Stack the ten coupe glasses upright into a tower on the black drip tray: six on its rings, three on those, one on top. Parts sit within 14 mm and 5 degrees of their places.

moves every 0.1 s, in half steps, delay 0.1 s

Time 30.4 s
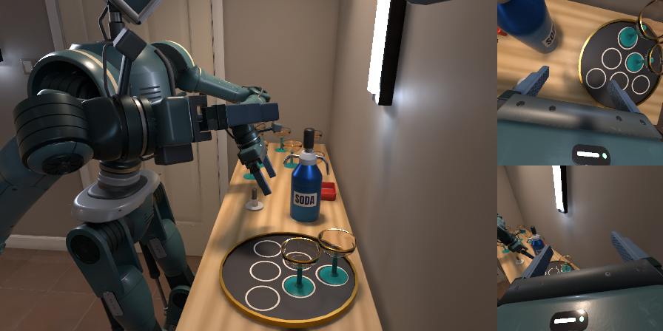C521 R501525363580508559559472424110e402567352 L515603481542590493485499401110e503558558

L496502612502494501500e442466610
L501502612
L506502610502496501500
L510500610502494501500
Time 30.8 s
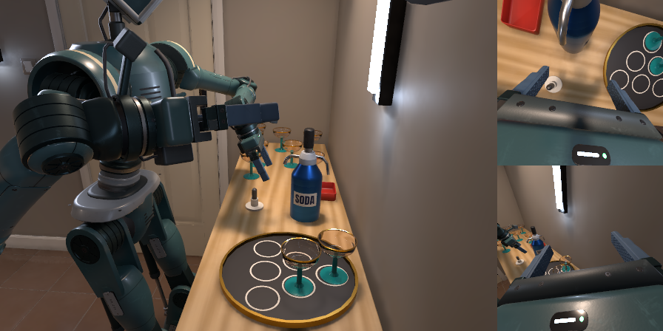C521 R501525363580508559559472424110e402567352 L514603507542591495489499401110e486549587

L517498608501494503500
L527498606499494502500
L536500606
L547498602502496501500
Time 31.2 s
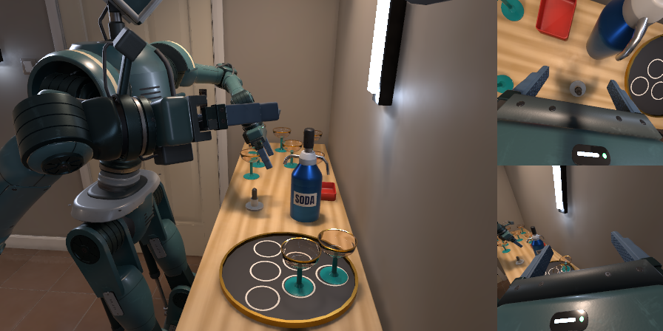C521 R501525363580508559559472424110e402567352 L518603530541591496494499400110e467538602

L554496596502494501500
L560498592502494501500
L565498590502496501500
L568498587500496500500
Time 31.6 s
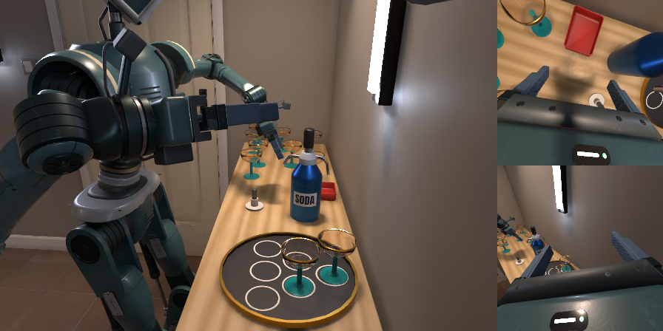C521 R501525363580508559559472424110e402567352 L530602551541591499497500400110e459533605

L570502584500496500500
L571506582502496501500
L572512580502496501500
L570524573500496500500
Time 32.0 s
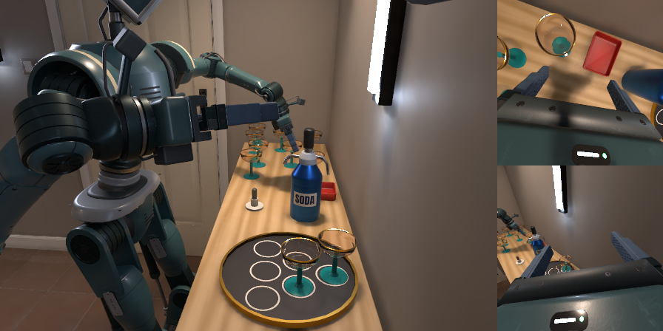C521 R501525363580508559559472424110e402567352 L545603569541591500500500400110e461534605

L565536562500496500500
L548546541
L528546521
L512534508
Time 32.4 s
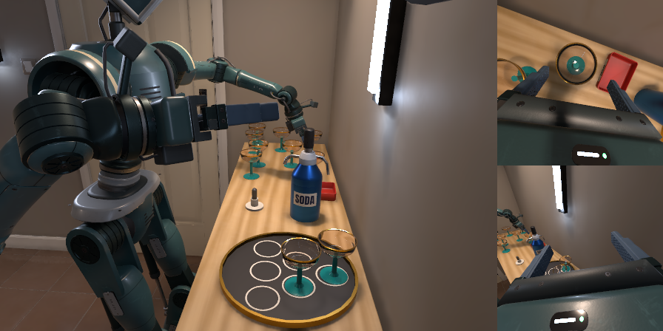C521 R501525363580508559559472424110e402567352 L557610580540591500502500400110e468539602

L506516501
L503506499500498500500
hold
hold
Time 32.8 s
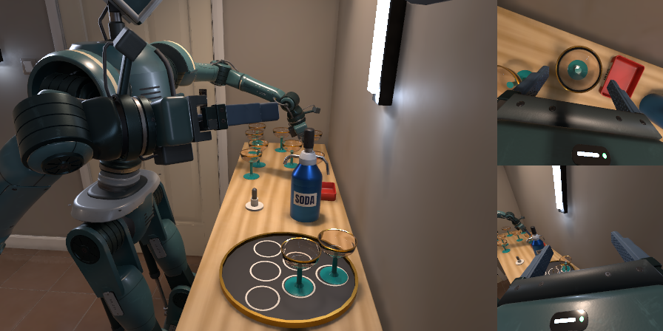C521 R501525363580508559559472424110e402567352 L559614581541591501503500400110e469540601

hold
hold
L510518502
L522538505e526512485
L526548505
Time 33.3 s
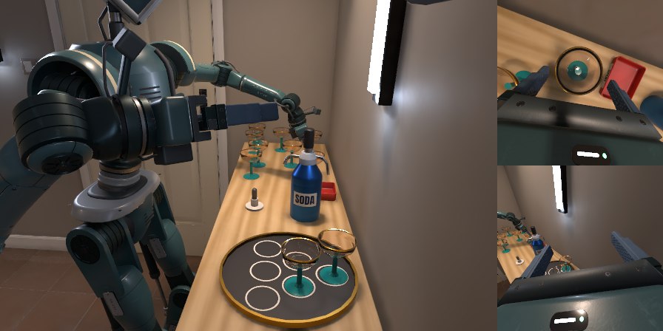C521 R501525363580508559559472424110e402567352 L561618581540592501503500400110e471541600

L525544502501500498492
L514532502
L508516501
L504504502500500500500
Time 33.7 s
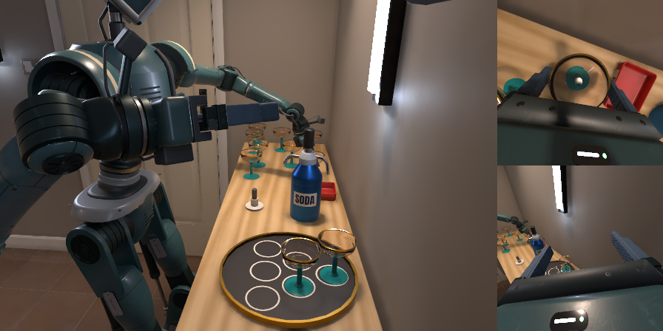C521 R501525363580508559559472424110e402567352 L564624582541591501503500400102e475545597

hold
hold
L500500500500500500482
hold
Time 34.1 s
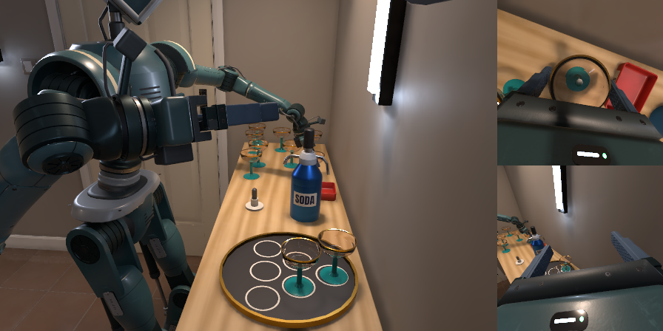C521 R501525363580508559559472424110e402567352 L565625582541591501503500400098e475545597

hold
hold
hold
hold
L500480500500500500504
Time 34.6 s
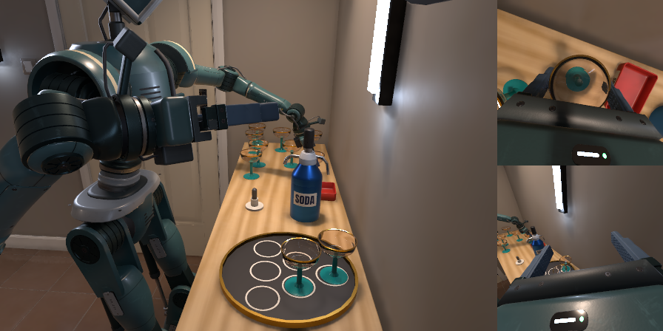C521 R501525363580508559559472424110e402567352 L565625582541591501503500400091e475545597

L497456501
L486428502500504500500
L468416499500508500500
L450418480500512500500
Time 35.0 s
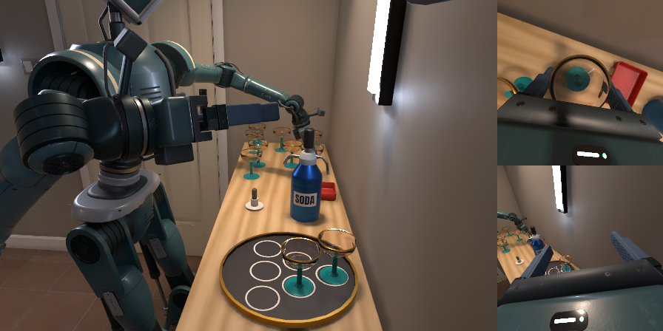C521 R501525363580508559559472424110e402567352 L561612582541591500500500400091e470539601

L436430456500514500500
L431446434500516500500
L433458420500518500500
L434468412499520502500
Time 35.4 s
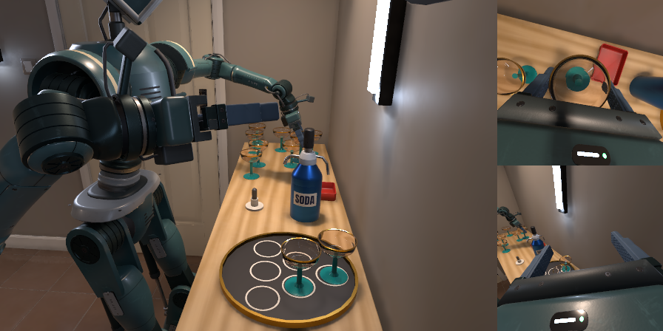C521 R501525363580508559559472424110e402567352 L547599569541591496489501401091e460533605

L435470410497520501500
L436472408497520501500
L436472408500520500500
L437474406500520500500
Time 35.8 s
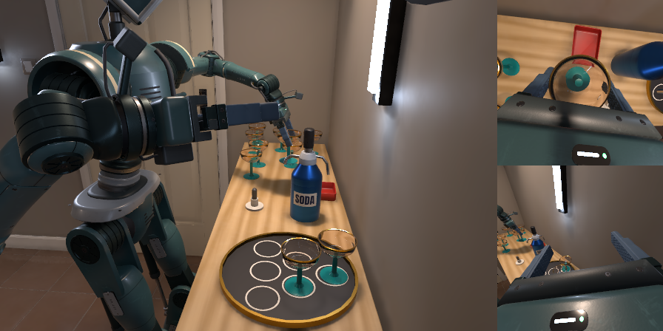C521 R501525363580508559559472424110e402567352 L534593550540591490474500403091e458532606

L440476403500520500500
L445476401500520500500
L451476399497522501500
L458478398497522501500e566516470
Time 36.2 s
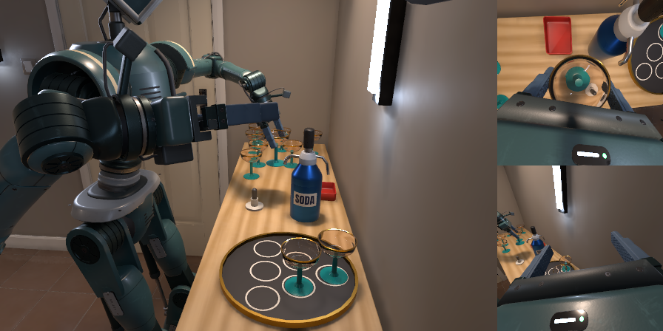C521 R501525363580508559559472424110e402567352 L523589532538591485462501408091e462534604

L464480394500522500500e584520459
L473480389500520500500e598526443
L478482387499520502500
L488486385498522499500
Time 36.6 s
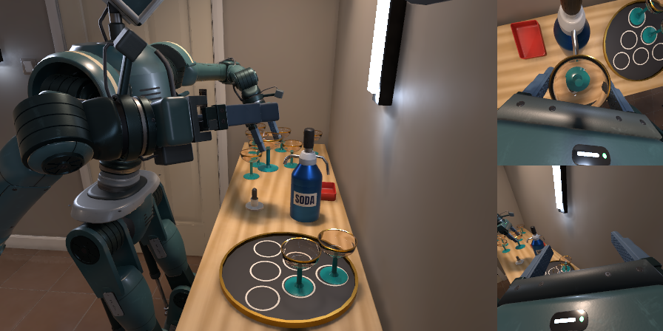C521 R501525363580508559559472424110e402567352 L516585509535591479448500415091e479538596

L496492386498522499500
L506502387500520500500
L518514390500520500500
L527526394498520499500
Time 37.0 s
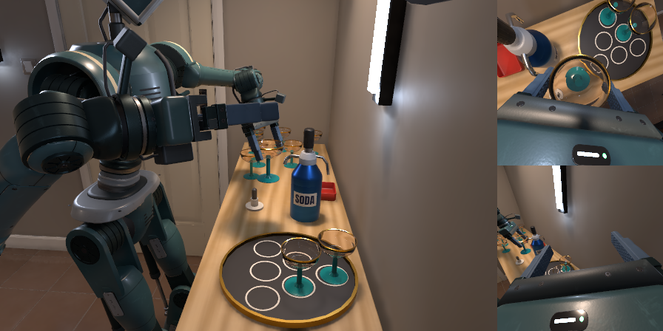C521 R501525363580508559559472424110e402567352 L516585482530592474434500425091e502545571

L534534399498520499500
L540542404500520500500
L543546408500520500500
L542554409498518499500e516518424
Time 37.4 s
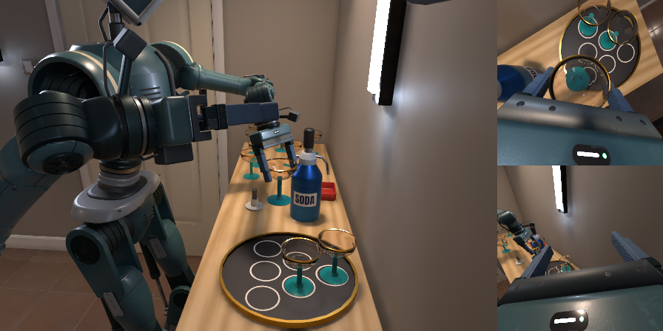C521 R501525363580508559559472424110e402567352 L525593461526592470424500435091e508550552

L542560416498518499500
L536568429498516499500
L530574441500516500500
L520568465500512500500
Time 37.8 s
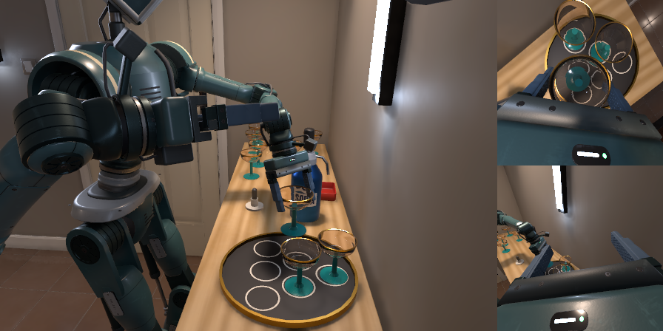C521 R501525363580508559559472424110e402567352 L532607445522592466416500445091e509555538

L511558485498506499500
L505536498498502499500
L502518501
hold
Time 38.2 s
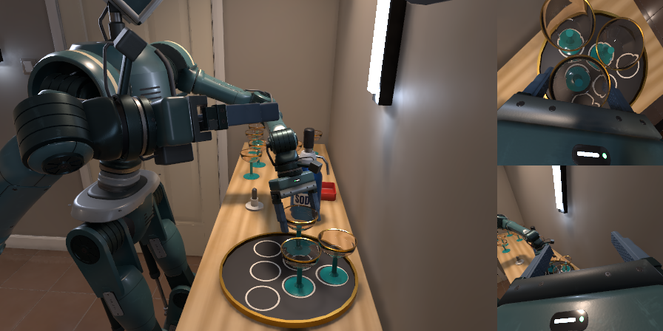C521 R501525363580508559559472424110e402567352 L534616443521591465415500447091e508559536

hold
hold
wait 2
L502514496
L502528495
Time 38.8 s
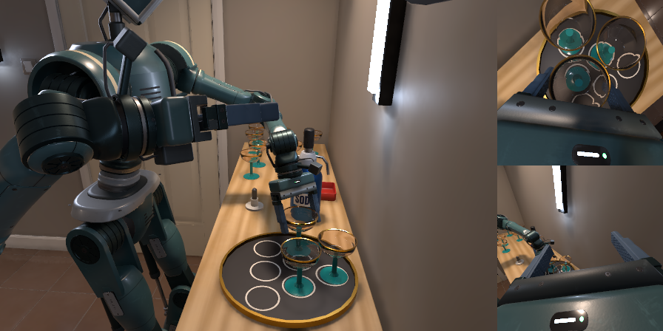C521 R501525363580508559559472424110e402567352 L534617443521591465415500447091e508560535

L501534494
L502528496
L501520498
L500510500500500500512
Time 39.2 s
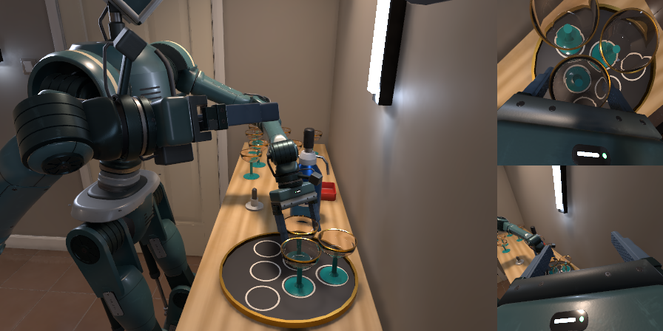C521 R501525363580508559559472424110e402567352 L534623442521591465415500447091e507563534

hold
hold
L500500500
L500498500
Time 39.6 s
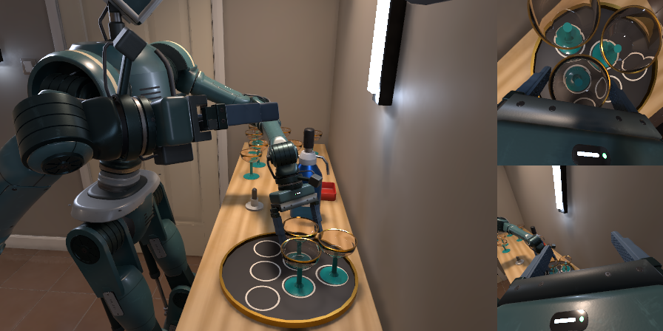C521 R501525363580508559559472424110e402567352 L534623442521591465415500447103e507563534

L498480505
L492460512
L486442527500498500500
L474436543500494500507
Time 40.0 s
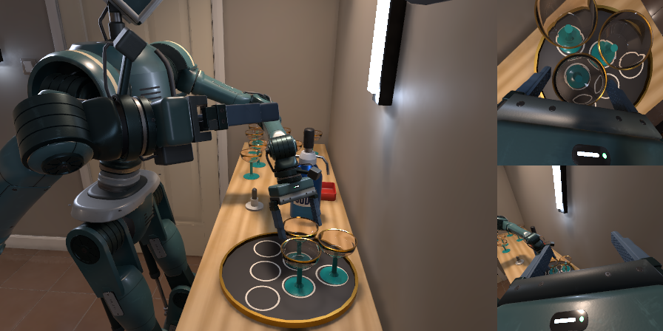C521 R501525363580508559559472424110e402567352 L532616445521591465415500447103e508560537

L462446566500486500500
L452466584500480500500
L447484595500476500500
L445496598499476502500
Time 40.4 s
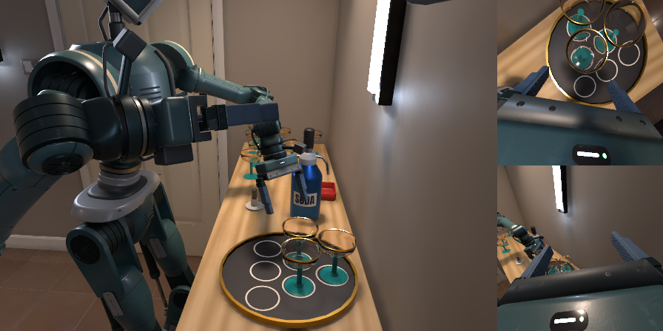C521 R501525363580508559559472424110e402567352 L523608461526591468423500437110e506557553

L446504601501474503500e465496588
L450506603502474501500
L456508605502472501500
L463512608501472503500
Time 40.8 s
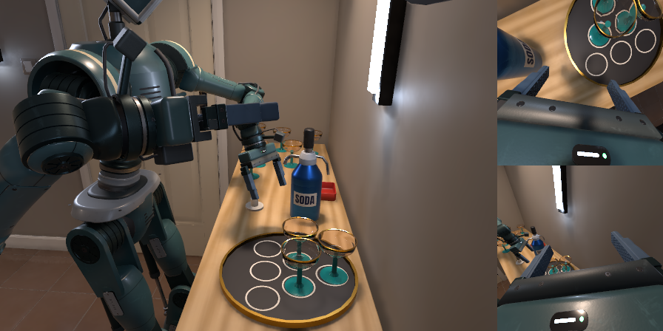C521 R501525363580508559559472424110e402567352 L512608483531591474436500423110e497557572

L475512611501472503500
L485510614500472500500
L495508614500470500500
L502508615501470503500
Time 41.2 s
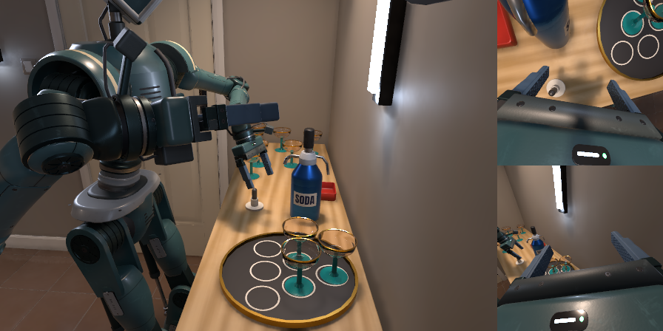C521 R501525363580508559559472424110e402567352 L508610507536591481454499411110e481551591

L506506614501470503500
L505502616502470501500
L502498615502472501500
L495494614502472501500
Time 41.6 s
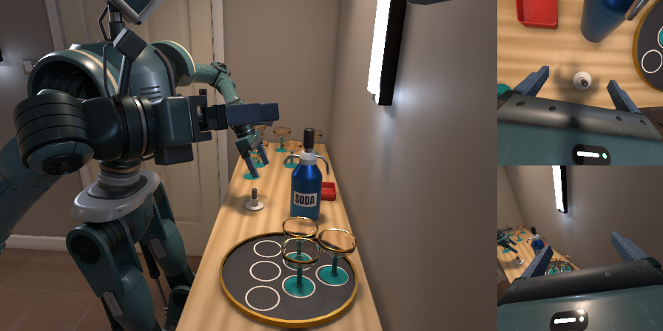C521 R501525363580508559559472424110e402567352 L509611531538592489474499403110e462538604

L491490614502472501500
L483486613502472501500
L476484612500472500500e401432511
L471482610499474502500
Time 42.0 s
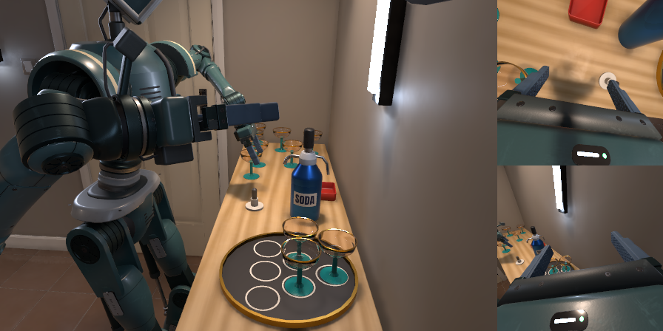C521 R501525363580508559559472424110e402567352 L506608555539592498495500400110e443523608

L467482608499474502500
L465488609502476501500
L470502603502478501500
L476516592501480503500
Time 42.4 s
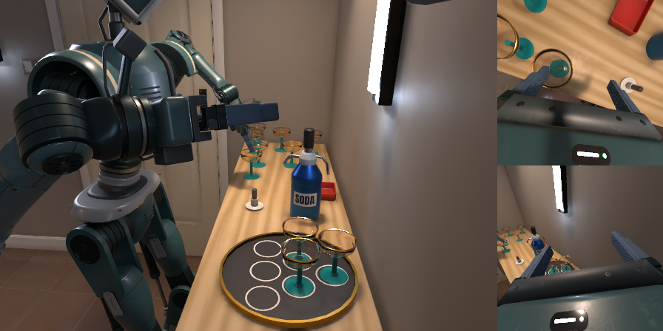C521 R501525363580508559559472424110e402567352 L499606578538592505513500401110e426511606

L489530563501486503500
L499536532502492501500
L504530511
L503516503
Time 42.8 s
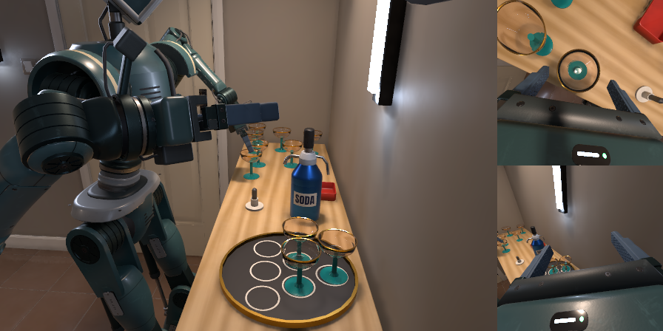C521 R501525363580508559559472424110e402567352 L498612587537593508520500402110e427512606

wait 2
L501500498
hold
L503504499
L507522503
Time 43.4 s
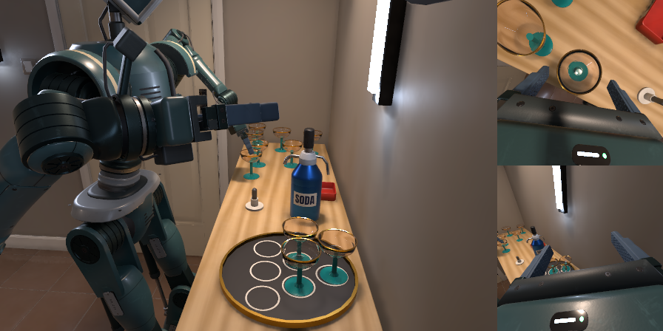C521 R501525363580508559559472424110e402567352 L498613587537592508520500402110e427512606

L513542506
L517550505
L518548504498500499492
L512534503
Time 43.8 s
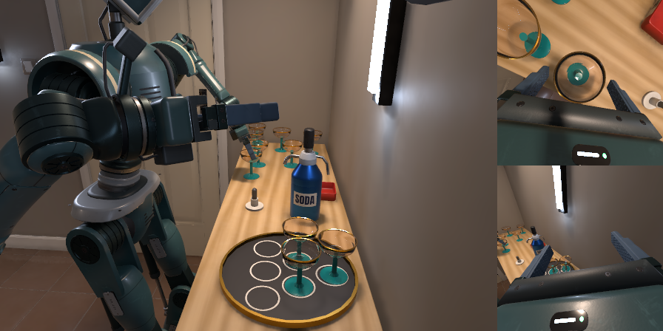C521 R501525363580508559559472424110e402567352 L501621588537593508520500402109e434518608

L505518502
hold
hold
L500500500500500500482
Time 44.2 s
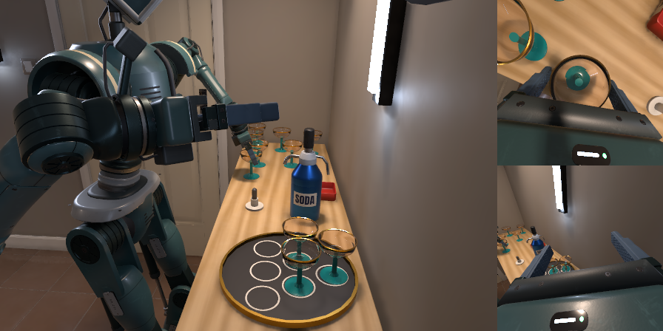C521 R501525363580508559559472424110e402567352 L502625588537592507520499402102e436520608

hold
hold
hold
hold
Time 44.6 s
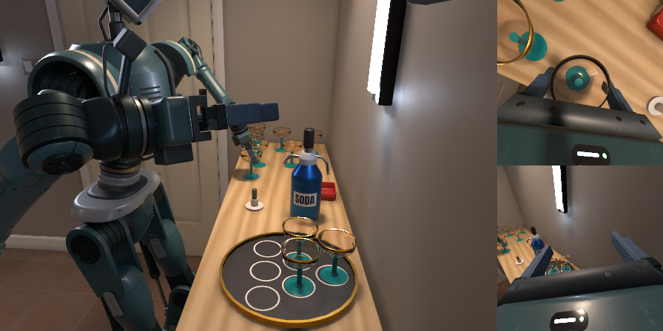C521 R501525363580508559559472424110e402567352 L502625588538592507520499402090e436520608

hold
L501480498
L502458495
L507438479
L513430456500502500500
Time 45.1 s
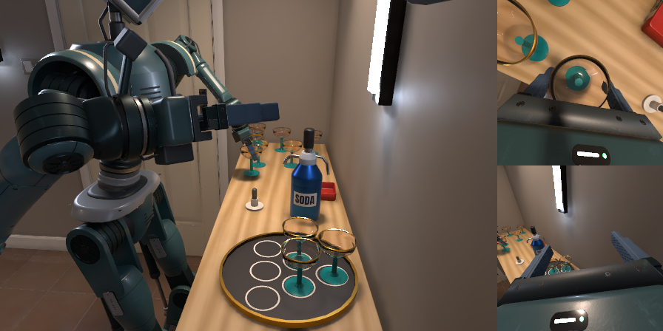C521 R501525363580508559559472424110e402567352 L503617587537592507520500402090e432517608

L523436429500506500500
L529448410501508498500
L532462398501508498500
L531470396500506500500
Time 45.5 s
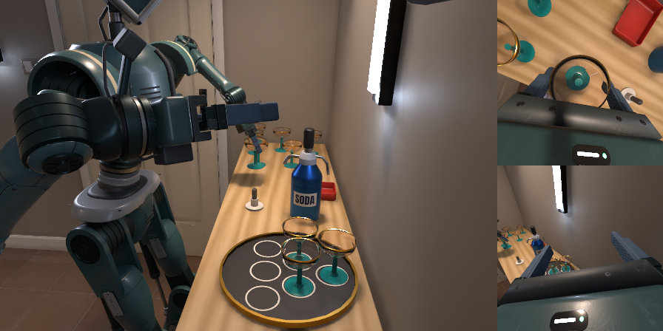C521 R501525363580508559559472424110e402567352 L507607572538592506516500401090e434518608

L530476393498508499500
L528478392498508499500
L524478392500508500500
L520478391500510500500
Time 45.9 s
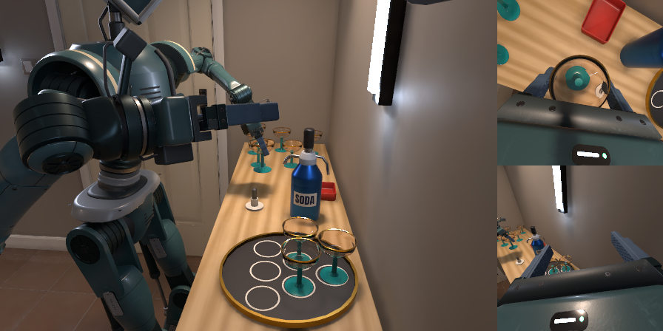C521 R501525363580508559559472424110e402567352 L513602549538592504510500401090e450528608

L511478391498510499500e601550460
L502478392498508499500e604542448
L494480390498508499500e603544436
L488484390498510499500e600544424
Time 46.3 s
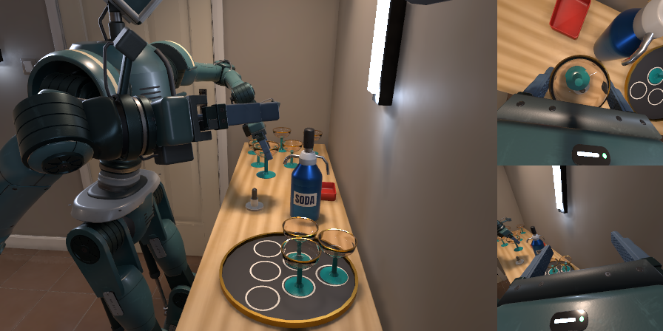C521 R501525363580508559559472424110e402567352 L515597523538592501503500400090e478542596

L483488390500510500500
L483492390500510500500
L484496388498510499500
L486502389498510499500
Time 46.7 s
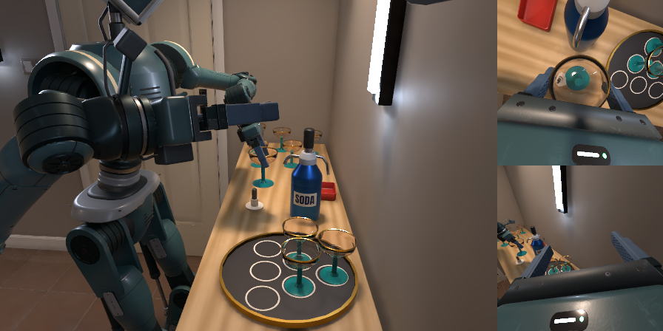C521 R501525363580508559559472424110e402567352 L512595500538592498495500400090e497551575

L489506388500510500500e558524384
L493508387500510500500e546518382
L495510388498510499500e532516388
L495512388498510499500e527500390
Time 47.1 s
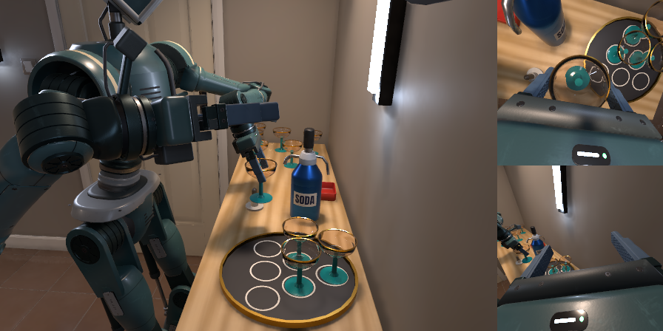C521 R501525363580508559559472424110e402567352 L510597476538592496488500401090e507556550

L497512389498510499500e524484392
L499514390497510501500e513488396
L500520391499508502500
L501526393500508500500
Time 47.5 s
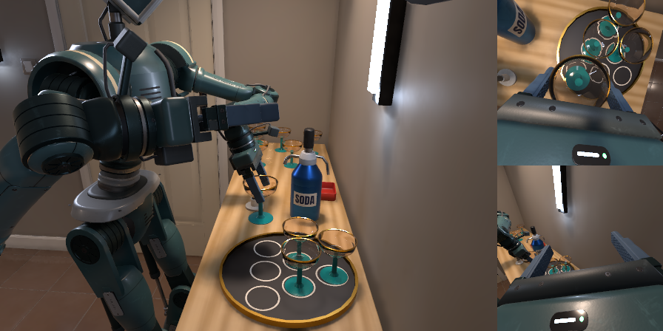C521 R501525363580508559559472424110e402567352 L510601452537592493482500402090e510554528

L502540402498508499500
L504550417498508499500
L505556445
L503552473498504499500
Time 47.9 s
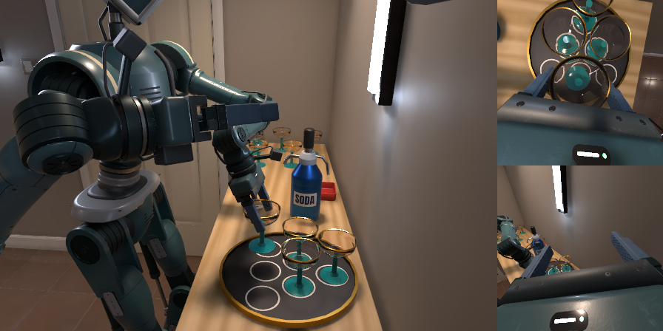C521 R501525363580508559559472424110e402567352 L511610435538592491478500403090e506558512

L501536492
L501518498
hold
hold
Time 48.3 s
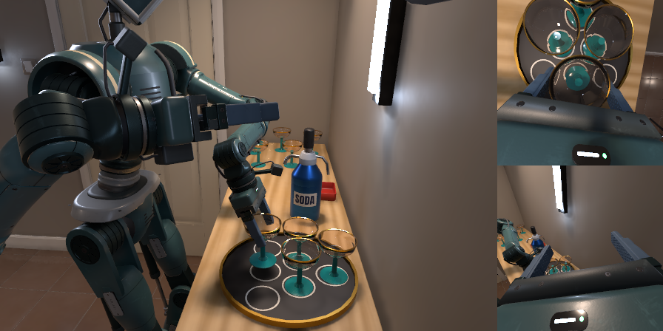C521 R501525363580508559559472424110e402567352 L511615434538592490477499403090e505560512

hold
L504514502501500503500
L506530501
L506536501
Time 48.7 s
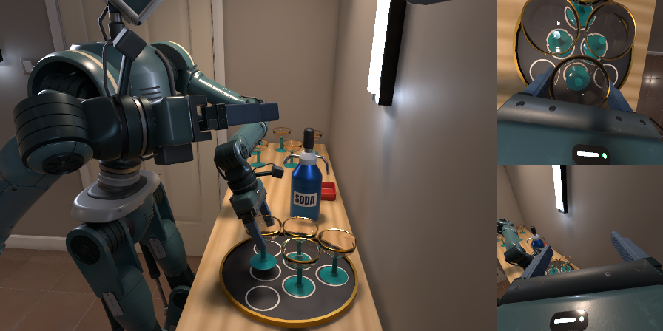C521 R501525363580508559559472424110e402567352 L512619434537593491477499403090e505561512

L504532500
L503522499
L500512500500500500513
hold
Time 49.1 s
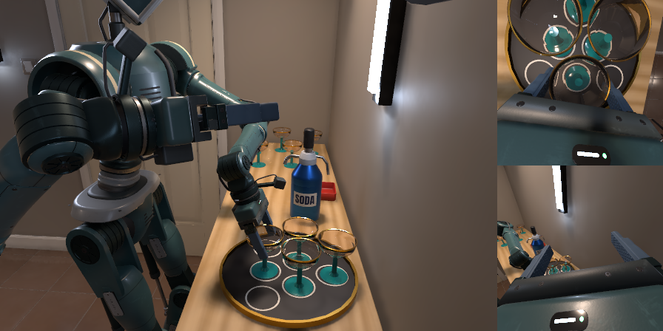C521 R501525363580508559559472424110e402567352 L512624434537593491477499403096e504563512

hold
L500500500
L500498500
L495480502
L489458504
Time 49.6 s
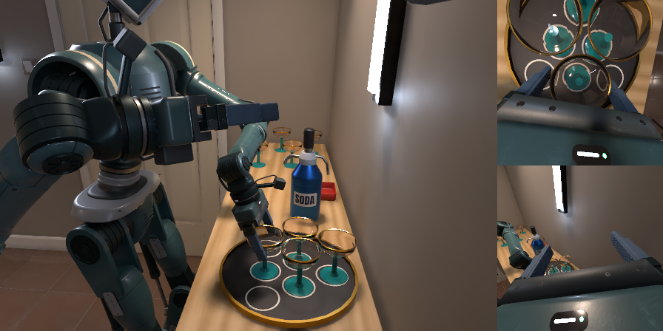C521 R501525363580508559559472424110e402567352 L512623434537593491477499403103e504563512

L481434513
L478422530501498498507
L486432562501496498500
L495452590500494500500
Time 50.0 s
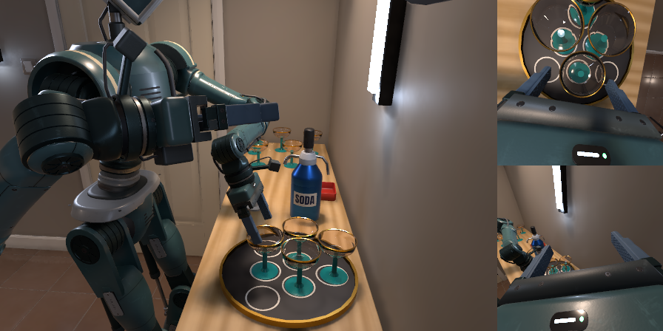C521 R501525363580508559559472424110e402567352 L508609438538592491477500403108e508558517

L504476609500494500500
L508490615500494500500
L512498617500494500500
L512502617502494501500e488484615
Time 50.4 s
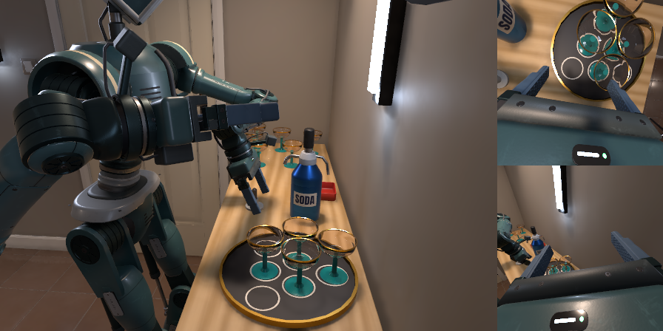C521 R501525363580508559559472424110e402567352 L509604461538592492481499402110e509556540

L512506617503494499500e479482616
L512506615501494498500e467482619
L512508615500494500500e455480620
L512506617502494501500
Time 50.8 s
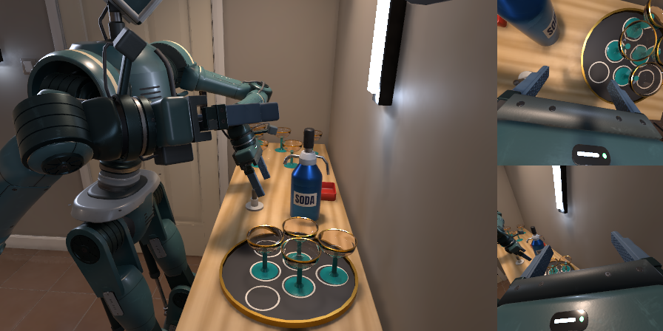C521 R501525363580508559559472424110e402567352 L511605485539592493486499401110e502552566

L512506617503492499500
L511506614501492498500
L509506613500494500500
L508504615500494500500
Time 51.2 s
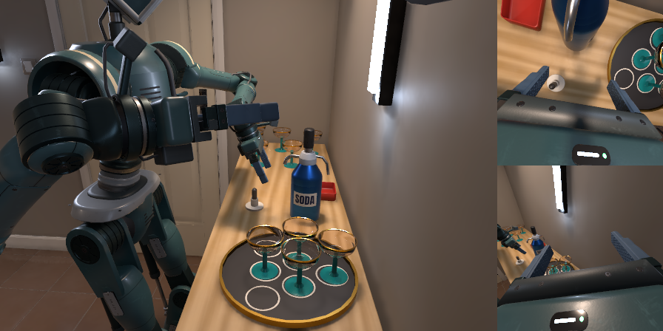C521 R501525363580508559559472424110e402567352 L513606507540592496490500401110e491548584

L505502616502492501500
L501500616503492499500
L496498617503494499500
L492496617500494500500
